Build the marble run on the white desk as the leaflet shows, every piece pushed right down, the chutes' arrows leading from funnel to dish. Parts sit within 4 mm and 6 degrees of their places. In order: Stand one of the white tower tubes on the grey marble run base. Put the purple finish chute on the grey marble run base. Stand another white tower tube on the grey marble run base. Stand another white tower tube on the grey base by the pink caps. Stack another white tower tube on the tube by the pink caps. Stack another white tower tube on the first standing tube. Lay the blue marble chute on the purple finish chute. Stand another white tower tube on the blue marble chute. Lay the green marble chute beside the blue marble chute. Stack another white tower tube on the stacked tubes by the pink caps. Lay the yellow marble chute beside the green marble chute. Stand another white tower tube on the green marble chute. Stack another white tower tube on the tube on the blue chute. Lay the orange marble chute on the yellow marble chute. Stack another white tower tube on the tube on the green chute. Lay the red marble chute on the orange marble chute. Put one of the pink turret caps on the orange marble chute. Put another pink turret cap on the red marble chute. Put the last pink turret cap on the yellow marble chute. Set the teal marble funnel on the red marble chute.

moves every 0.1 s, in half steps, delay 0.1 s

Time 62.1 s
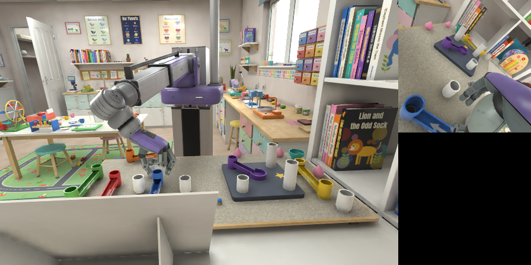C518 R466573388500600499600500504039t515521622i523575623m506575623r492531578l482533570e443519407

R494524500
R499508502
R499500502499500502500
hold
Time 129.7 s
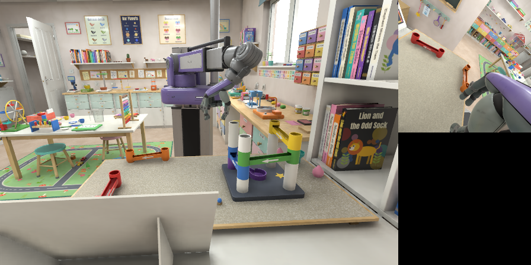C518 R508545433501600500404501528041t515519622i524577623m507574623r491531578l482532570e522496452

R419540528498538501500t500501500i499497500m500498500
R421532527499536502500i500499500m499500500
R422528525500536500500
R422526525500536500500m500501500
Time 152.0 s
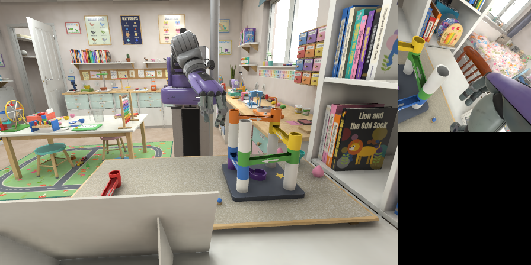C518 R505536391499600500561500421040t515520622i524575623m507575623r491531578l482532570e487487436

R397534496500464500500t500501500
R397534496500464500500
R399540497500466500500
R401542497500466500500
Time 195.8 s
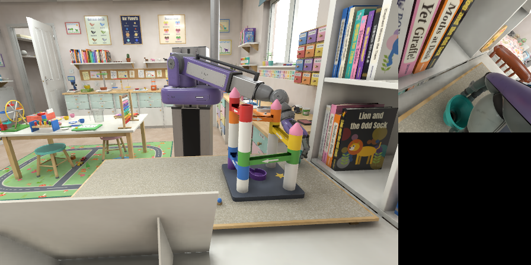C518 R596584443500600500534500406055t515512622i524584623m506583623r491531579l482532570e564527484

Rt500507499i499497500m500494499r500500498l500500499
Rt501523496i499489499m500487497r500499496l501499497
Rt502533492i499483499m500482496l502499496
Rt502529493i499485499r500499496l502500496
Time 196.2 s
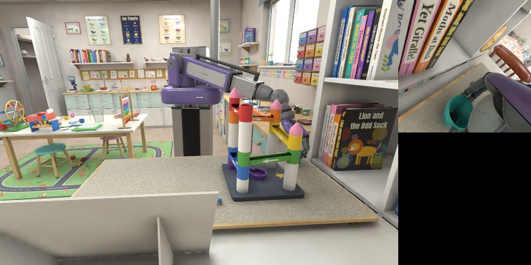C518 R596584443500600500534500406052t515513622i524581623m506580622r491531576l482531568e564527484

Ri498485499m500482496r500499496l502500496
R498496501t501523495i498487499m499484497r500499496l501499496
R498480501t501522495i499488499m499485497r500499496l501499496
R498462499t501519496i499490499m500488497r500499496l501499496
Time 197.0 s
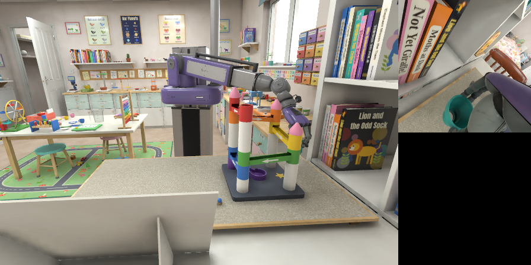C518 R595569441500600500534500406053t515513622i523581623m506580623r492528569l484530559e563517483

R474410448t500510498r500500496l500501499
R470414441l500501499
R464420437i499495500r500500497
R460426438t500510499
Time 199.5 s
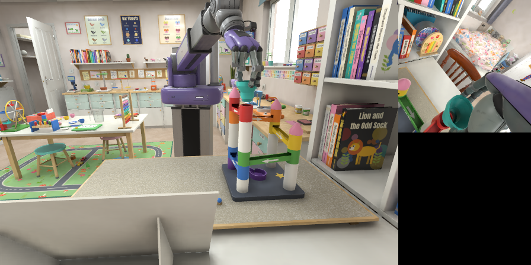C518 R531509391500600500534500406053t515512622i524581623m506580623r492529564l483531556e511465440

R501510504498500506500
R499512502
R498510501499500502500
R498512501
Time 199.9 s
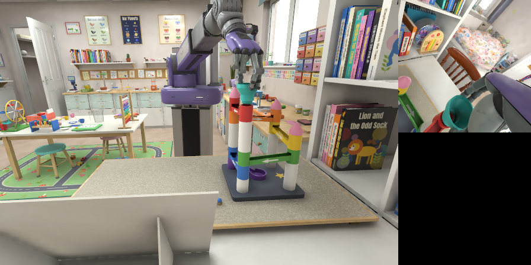C518 R531511391497600499534500406053t515512622i524581623m506580623r492529564l483531556e512466440

R498512501
R498510501
R497508503
R499504504
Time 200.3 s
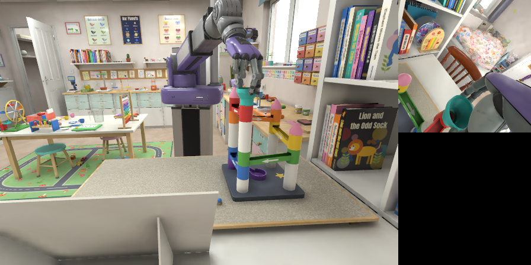C518 R531515391497600499534501406053t515512622i524581623m506580623r492529564l483531556e512469440

Rt501511499i500494500m500491498
Rm500490498
Rt502512498
Rt501510499i499495500m500492498
R498500501t500503500i500498500m500498500r500500499
R498496501t499500500i500501500m500501500r500500501l499500500
Rt500499500r499500500l499500500
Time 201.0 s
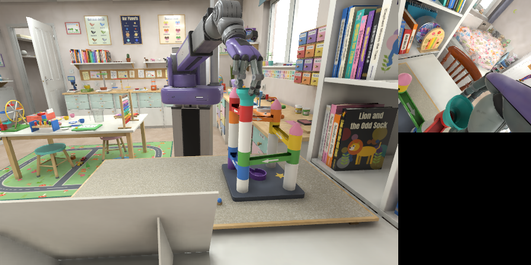C518 R531515391497600499534500406053t515512622i524581623m506580623r492529564l483531556e512469440

Ri500501500m500501500r500500499l501500500
Rt500499500i500501500m500501500r500500499l501500500
Rt500497500i500503500m500503500
Rt500495500i500505500m500506500r500500503l500500502
Rt500497500l500500508
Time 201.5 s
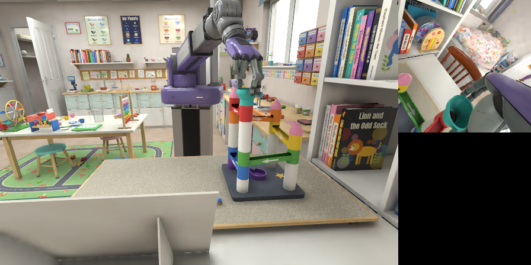C518 R531514391497600499534501406062t514508622i524586623m506585623r492529565l483531556e512469440

Ri500502500r499501509l500500510
R499494502i500501500
R497480503t501497500i500504500m500504500l500501506
R493466504r500501503l500501506
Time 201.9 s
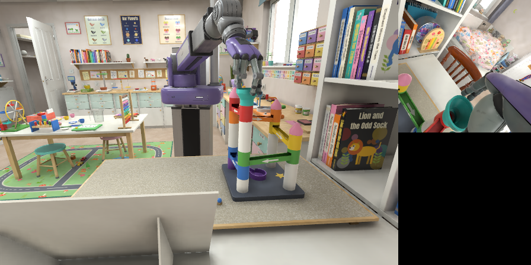C518 R531514391497600499534501406066t514507622i524588623m506588623r491530574l482531565e512469440

R471456508500504500500r500501503l500501505
R446452513500510500500r500501503l500501502
R424452517500512500500l500501502
R413458520500514500500
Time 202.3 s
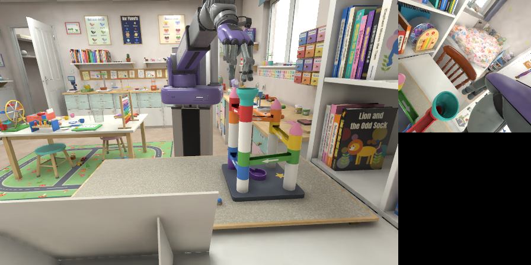C518 R523505393497600499529500404072t515504622i524591622m506591623r491531578l482532569e508462442

R419466520500512500500
R434472518500510500500
R452480513
R467488511502504501500
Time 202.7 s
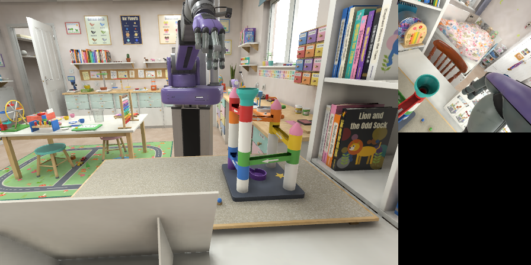C518 R508498397497600499522500402073t515504622i524591622m506591623r491531579l482532570e496456446

R483492507
hold
R498498501
hold
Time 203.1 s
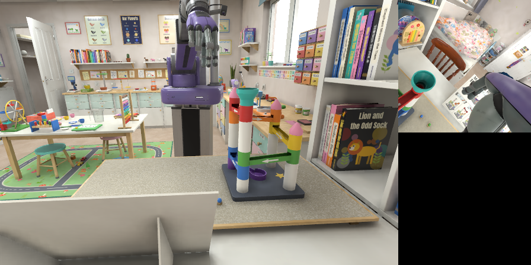C518 R505497398497600500520501402073t515504622i524591622m506591623r491531579l482532570e493455448

hold
hold
hold
hold
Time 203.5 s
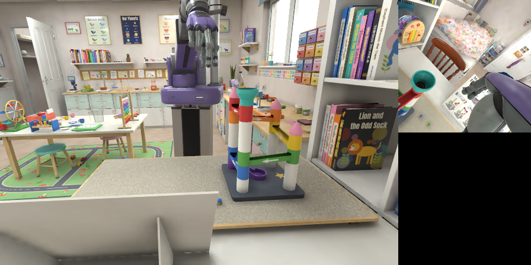C518 R505497397497600500520501402073t515504622i524591622m506591623r491531579l482532570e493455447

hold
hold
hold
hold
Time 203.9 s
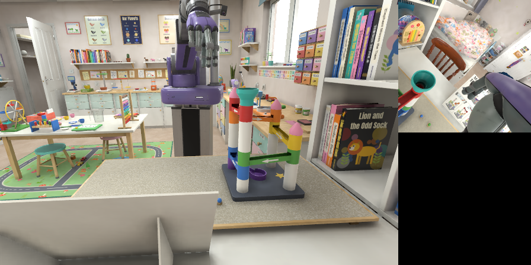C518 R505497397497600500520501402073t515504622i524591622m506591623r491531579l482532570e493455447

done
